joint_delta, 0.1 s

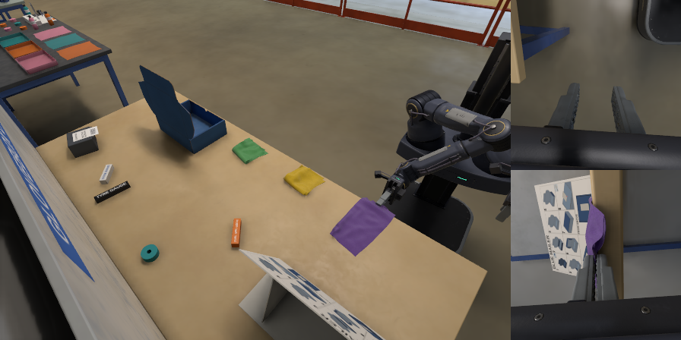R joints -58 94 -59 118 35 -64 131, 580 -147 802, 99 -11 0, 0 0 -100, 2. L joints -12 26 -1 88 -20 71 -76, 486 179 912, 0 0 -100, -100 9 0, 36. Torso joints 388. Base. Camera 1358 -26 1675, -52 -49 -70, -64 76 -6

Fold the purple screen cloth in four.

R500497500501498501501498 B500500500
